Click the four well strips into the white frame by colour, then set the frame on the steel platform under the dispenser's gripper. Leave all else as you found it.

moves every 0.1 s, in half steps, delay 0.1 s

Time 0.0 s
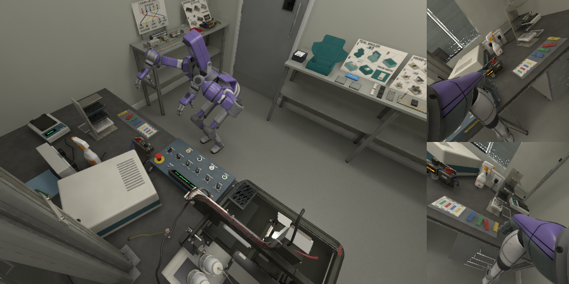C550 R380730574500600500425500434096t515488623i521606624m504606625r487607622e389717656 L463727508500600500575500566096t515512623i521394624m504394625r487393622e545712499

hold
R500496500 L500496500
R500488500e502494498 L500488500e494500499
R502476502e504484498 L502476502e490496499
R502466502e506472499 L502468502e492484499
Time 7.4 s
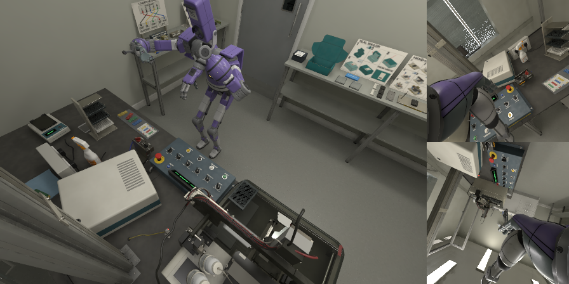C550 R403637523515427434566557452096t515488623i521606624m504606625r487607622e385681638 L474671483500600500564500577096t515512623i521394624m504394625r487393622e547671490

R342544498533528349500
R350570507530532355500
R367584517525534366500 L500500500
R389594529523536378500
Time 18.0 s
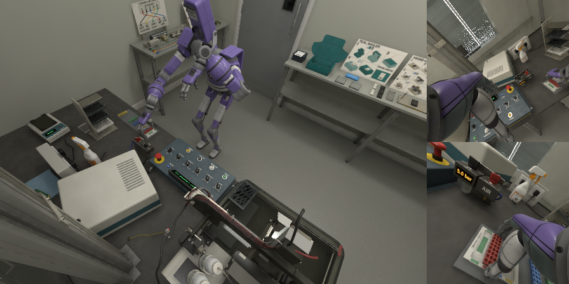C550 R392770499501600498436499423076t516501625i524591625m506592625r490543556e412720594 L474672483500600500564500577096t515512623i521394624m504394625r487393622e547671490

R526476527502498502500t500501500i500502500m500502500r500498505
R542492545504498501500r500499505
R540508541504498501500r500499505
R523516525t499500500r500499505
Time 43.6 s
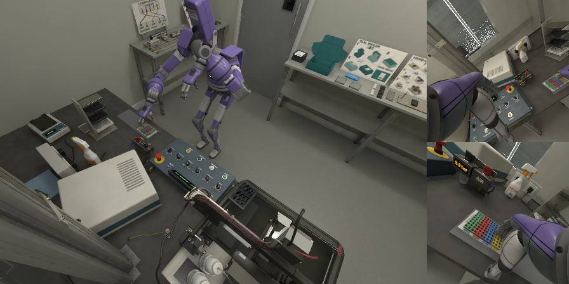C550 R389769515499600499437498422078t515500624i524593626m506593624r490540566e406722610 L474672483500600500564500577096t515512623i521394624m504394625r487393622e547671490

R500530502
R501530504m500501502
hold
R501528504
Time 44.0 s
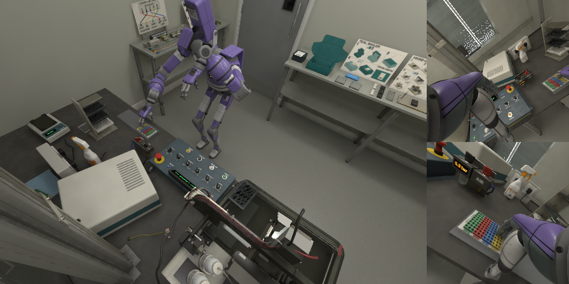C550 R389769514498600496437496422077t515500624i524592625m506592624r490540566e407723611 L474672484499600500564500577096t515512623i521394624m504394625r487393622e547671490

Ri500502500m500502502
Rt500501500i500501500m501499502
R501516504t500505500i500496500m500495501
R501500504509502495500m500494501
R486482502507508495500t500505500
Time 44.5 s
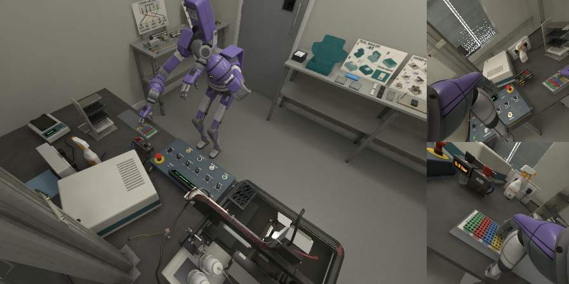C550 R389769514498600497437496422074t515503624i524591625m506592625r490540566e407723611 L474672483500600500564500577096t515512623i521394624m504394625r487393622e547671490

R463466497505514495500t500505500i500495500
R440466490501516496500t500501500i500501500m501500500
R430490487502514498500t500505500i500498500m500498500
R440512490t500502500i500498500
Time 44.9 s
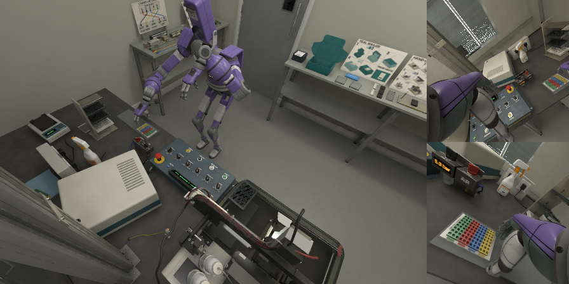C550 R378764513500600500429500429065t515507624i524587626m507586625r490540566e405719606 L474672483500600500564500577096t515512623i521394624m504394625r487393622e547671490

R469524494500504500500t500505500m500497500
R490522499t501500500i500500499m500499500
Rt500499500i500499500
Rt500499500
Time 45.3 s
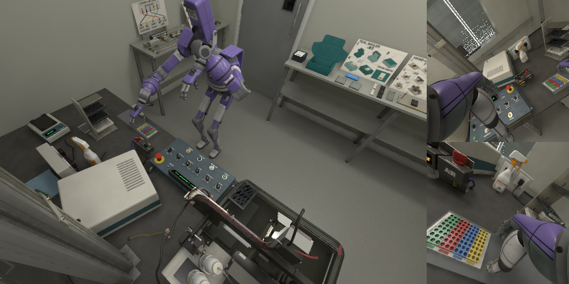C550 R374768512501600500428500431060t515510624i524585625m506584625r490540566e405719604 L474672483500600500564500577096t515512623i521394624m504394625r487393622e547671490

R500502500
hold
hold
hold
R500508500
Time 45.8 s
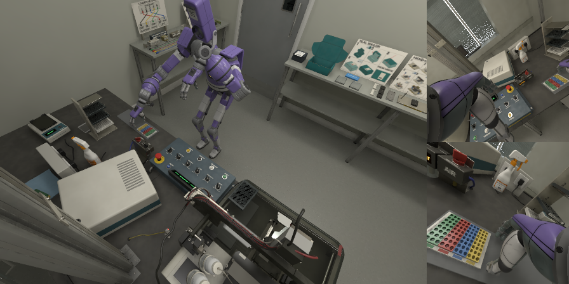C550 R374768512500600500428500431060t515509624i524584626m506584625r490540566e405719604 L474672483500600500564500577096t515512623i521394624m504394625r487393622e547671490

R500518498
R503520496
R509516491
R516508486
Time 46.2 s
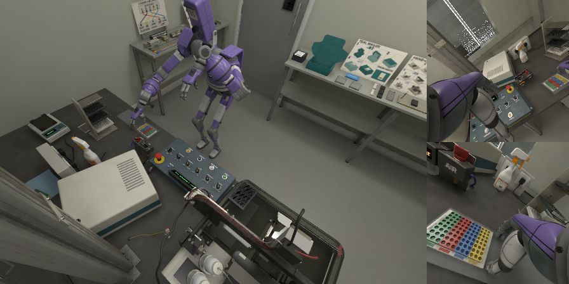C550 R375771512500600500428500431060t515509624i524584626m506584625r490540566e407720603 L474672483500600500564500577096t515512623i521394624m504394625r487393622e547671490

R522504483
R526502481
R526502481e506498483
R527502478500498500500
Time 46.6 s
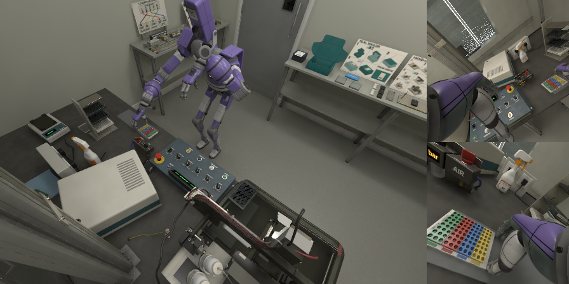C550 R379771508500600500428500431060t515510624i524584626m506584625r490540566e408720601 L474672483500600500564500577096t515512623i521394624m504394625r487393622e547671490

R523502479
R524502481m501501500
R520502483t501499500
R511502491
